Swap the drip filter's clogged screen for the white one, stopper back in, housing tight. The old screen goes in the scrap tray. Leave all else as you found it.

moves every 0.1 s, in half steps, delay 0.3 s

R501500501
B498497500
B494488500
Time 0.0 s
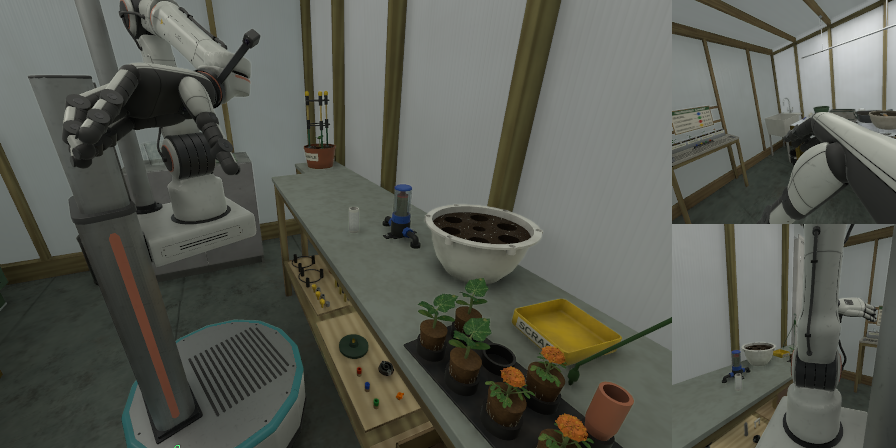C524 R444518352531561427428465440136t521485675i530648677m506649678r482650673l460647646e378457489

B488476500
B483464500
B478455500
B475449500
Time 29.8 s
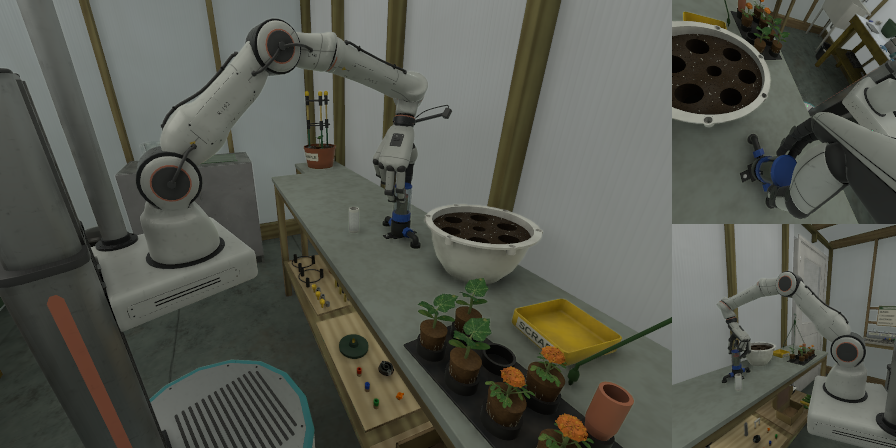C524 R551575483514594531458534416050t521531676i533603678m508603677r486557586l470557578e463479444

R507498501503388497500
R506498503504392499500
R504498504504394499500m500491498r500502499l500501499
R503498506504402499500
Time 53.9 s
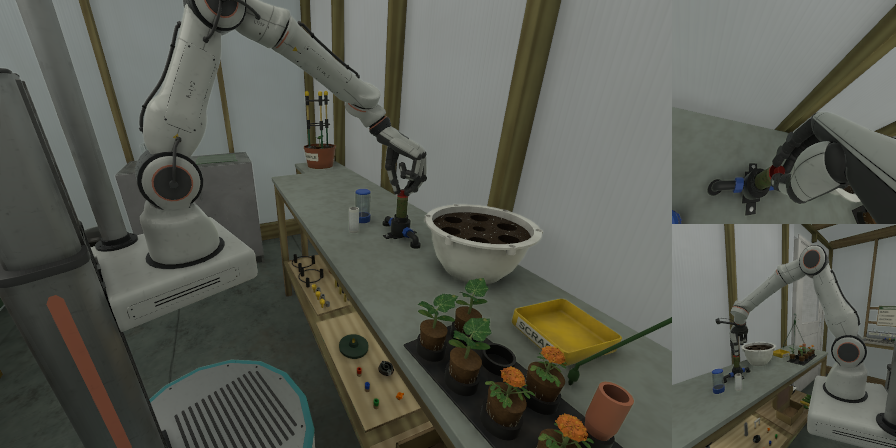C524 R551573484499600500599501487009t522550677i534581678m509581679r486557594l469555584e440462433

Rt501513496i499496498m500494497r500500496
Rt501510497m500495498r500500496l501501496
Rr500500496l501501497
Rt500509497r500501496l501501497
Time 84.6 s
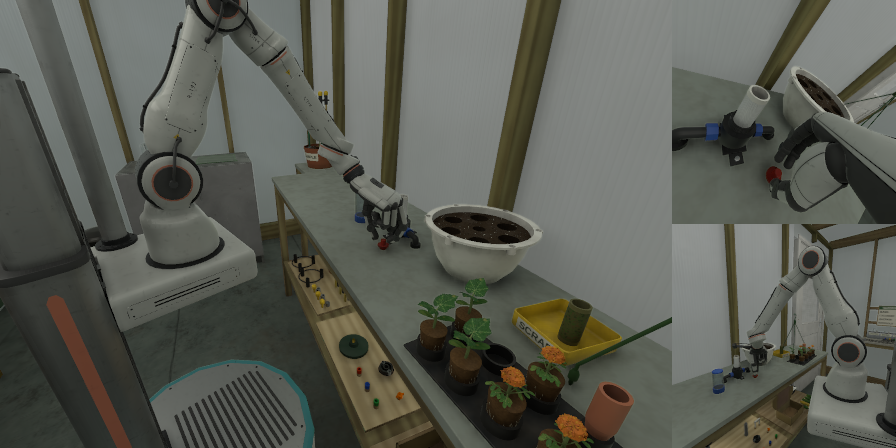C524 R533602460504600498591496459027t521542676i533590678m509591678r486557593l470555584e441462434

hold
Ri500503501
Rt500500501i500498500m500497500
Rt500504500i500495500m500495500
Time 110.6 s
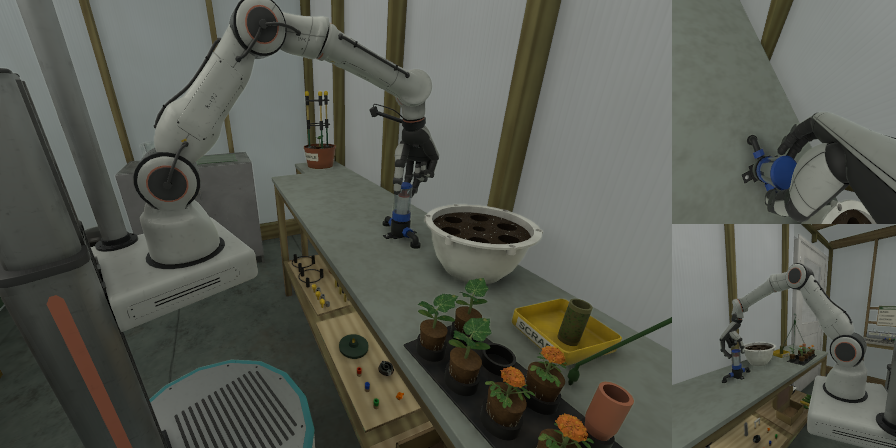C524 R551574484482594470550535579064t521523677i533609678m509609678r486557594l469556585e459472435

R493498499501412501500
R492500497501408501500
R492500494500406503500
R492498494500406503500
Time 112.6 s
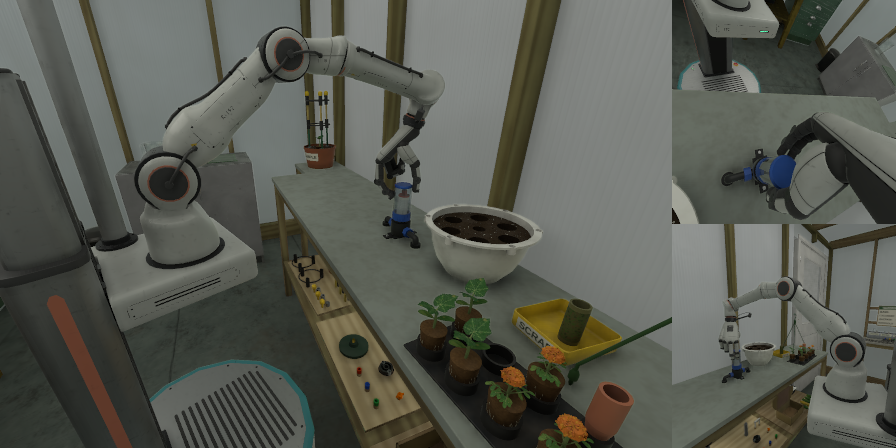C524 R551574483531594487413534536056t521527677i533605678m509604678r486557594l469556585e470484442

R503500503499558499500i500495500
R504500501500574497500t500507499i500498499m499495498l501500499
R506498503500586497500t501514498i499495498m499491498r500500496l501500496
R507498501501590499500t501521496i499492498m499488497
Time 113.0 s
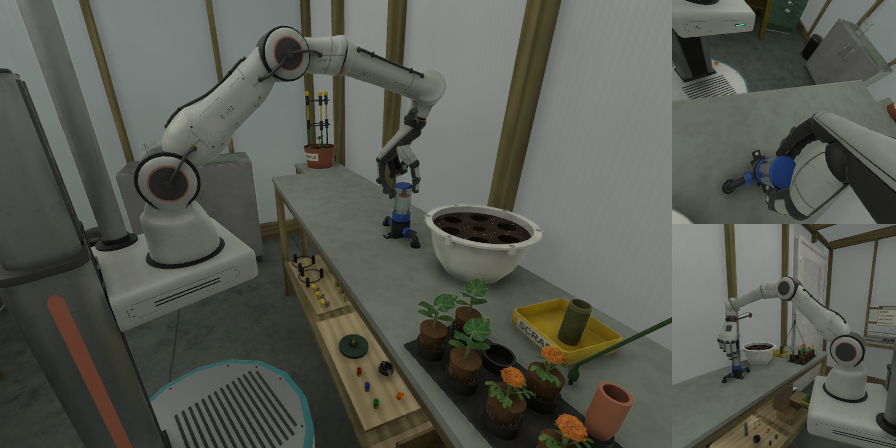C524 R551574484527594479424534555055t521526677i534601679m509603679r486557594l469556585e470484441

R507498499501590499500i499491498m500488497r500500496l501501496
R507498499500590497500t502520496i499491498r500500496l501501496
R506498497499588496500m500488497r500501496
R504498496499586496500r500501496l500501497
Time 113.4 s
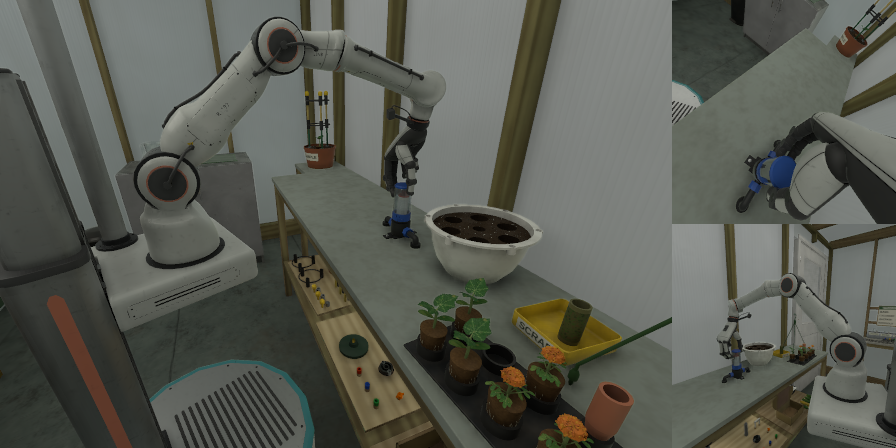C524 R551575484508594467472534590051t521529676i534600678m509601678r486557590l470556581e468481438

R503498494497584497500r500501496l500501497
R503498494497582497500
R501498493496580499500r500501496l500501497
R501498493496578499500
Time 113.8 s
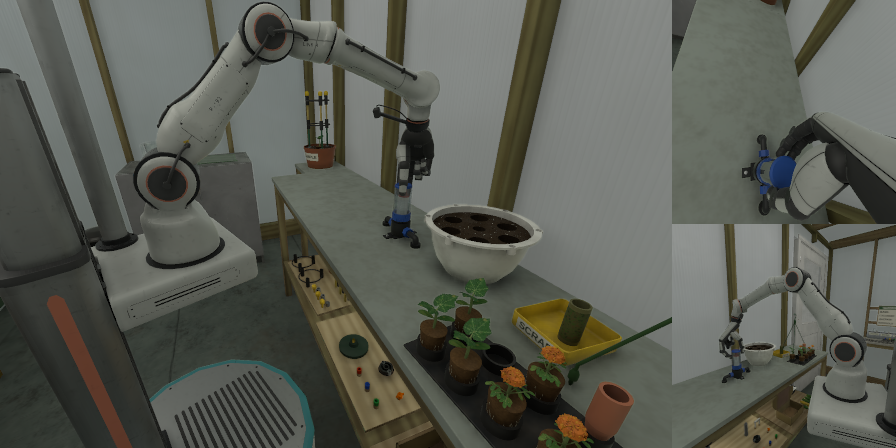C524 R552575484487594469533534588050t521529676i534600678m509602678r486558585l470557577e463475435

R501500493496576499500
R500500492494576500500r499502498l500501498
R499500493496576501500
R497500492496578501500
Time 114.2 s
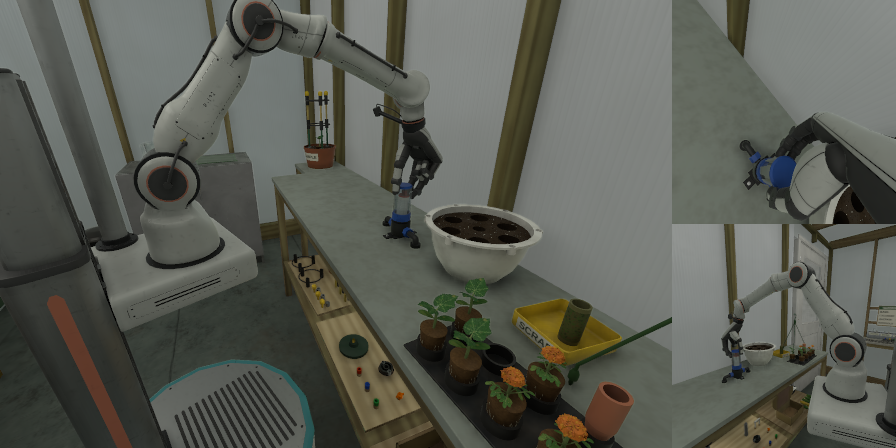C524 R552575484473594480573533559050t521529676i534600678m509602678r486559581l469559574e458471434

R497500492496580501500
R496500493494582503500
R494500492496586504500
R493500493497592503500
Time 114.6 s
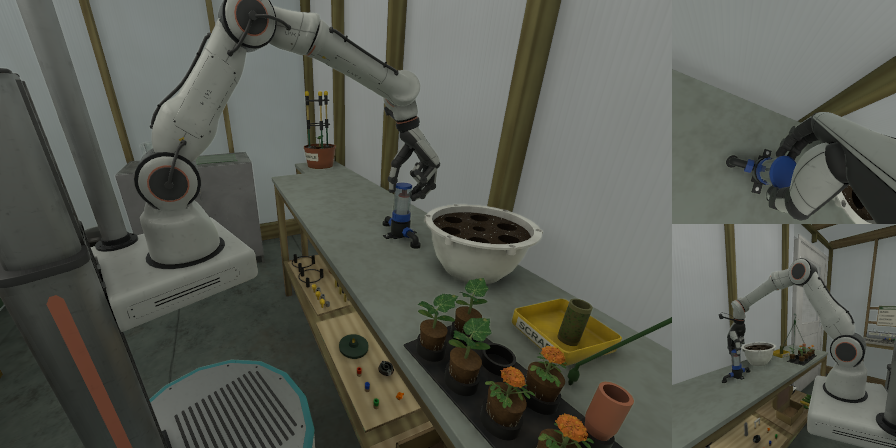C524 R552575483467594501594533501050t521529676i534600677m509601678r486560580l469560572e454469434

R492500494497598503500
R490500493499606504500
R490500496499610504500
R489498497499610504500
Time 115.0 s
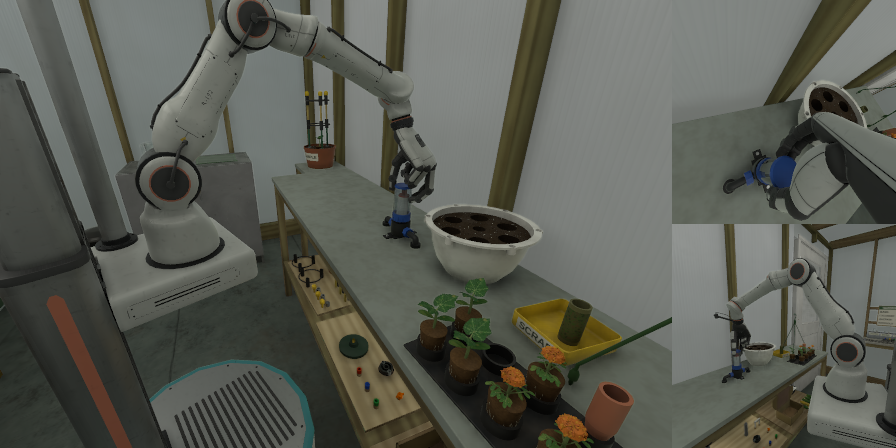C524 R552575483475594522575533442050t521529676i534600678m509602678r486560580l469560572e454470437

R489498500501612504500
R489500503501612504500
R490498504501612504500
R492498506503612503500
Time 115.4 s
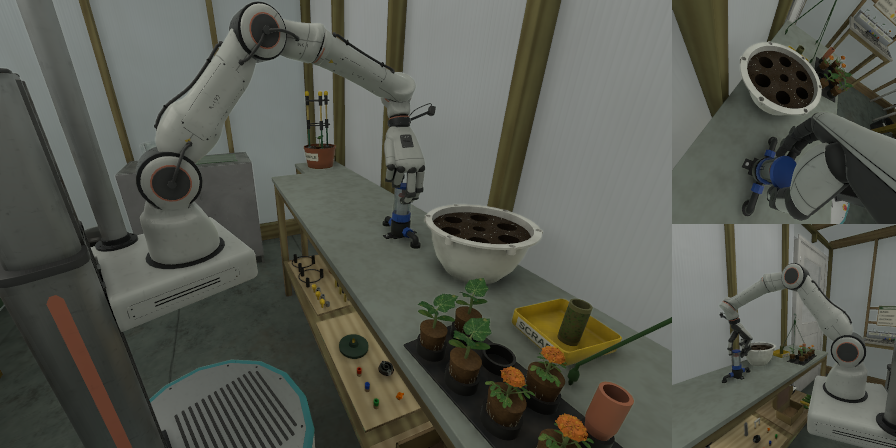C524 R551575482499594534507533406050t521529676i534600678m509602678r486560580l469560572e458474441

R493498507503614500500t502518497m500487496r500501499
R494498508503612500500
R497498508503598500500
R499498507503578500500
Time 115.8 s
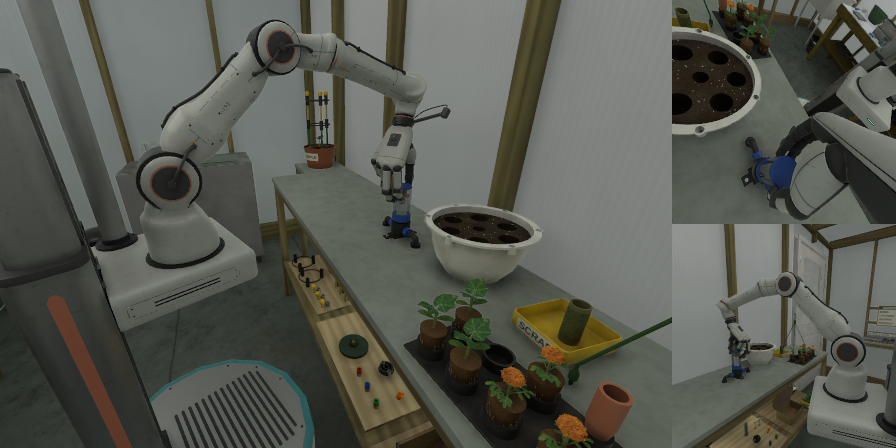C524 R551575482525594523434534433050t521530676i534600678m509602678r486560580l469560572e464481444

R500498503504548499500
R501498501504520499500
hold
hold
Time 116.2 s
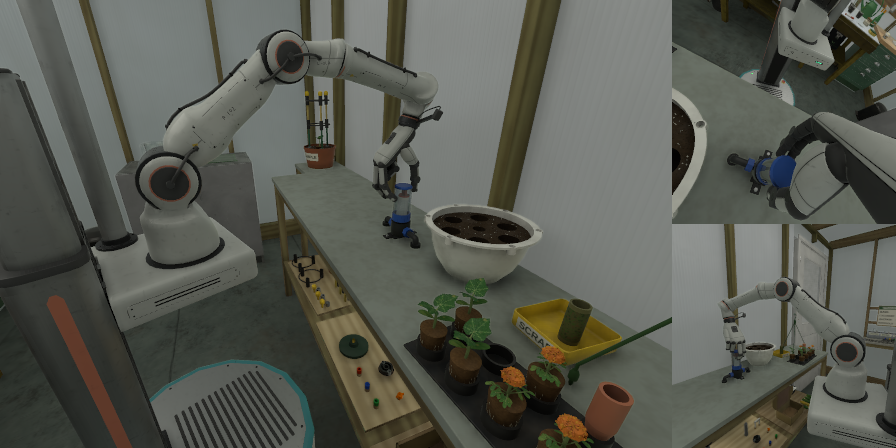C524 R551575483533594502406533489050t521530676i534600678m509602678r486561579l469560572e469485444

R499498499500500500500
hold
hold
hold
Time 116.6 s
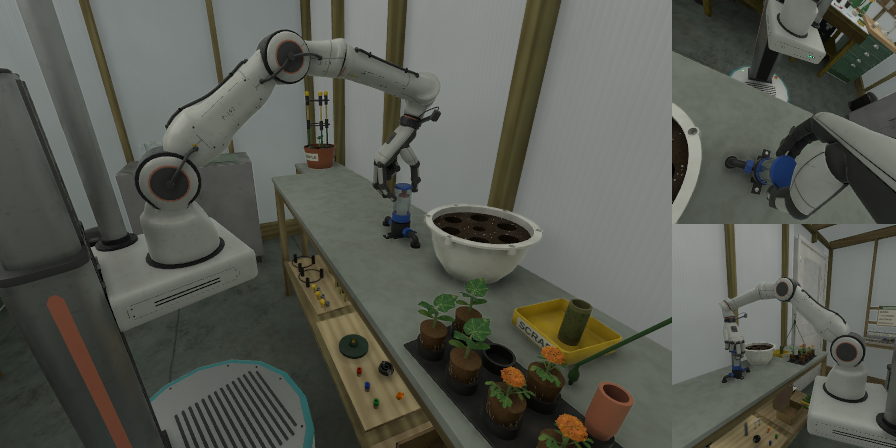C524 R551575483533594502406533493050t521530676i534600678m509602678r486561579l469560572e470485444

R500498500501496499500t501515498i498492499m500489497
R500498500503492497500t500506499i499497500m500495499
Rt500499500i500500499m500501500
R500500500500496497500t499499500i500501500
R501500499499490499500t499499500i500501500m500502500
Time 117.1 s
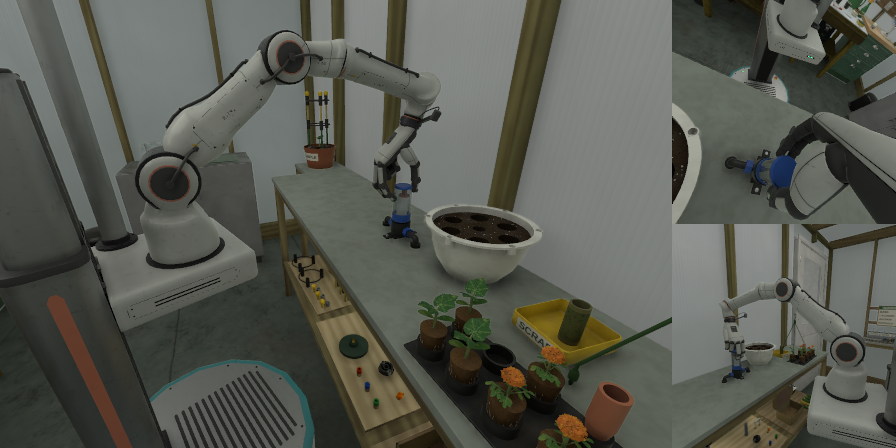C524 R551575483533594501406533493050t521530676i534600678m509602678r486561579l469560572e470485444

R500498497500482500500t499498500i500502500m500502500
R501500496501462499500t499496500i500504500m500505500r500500501l500500501
R500498494501438499500t500495500i500506500m500507500r500499502l500499502
R500498492500414500500t500497500i499506500m500505499r501497509l500497508
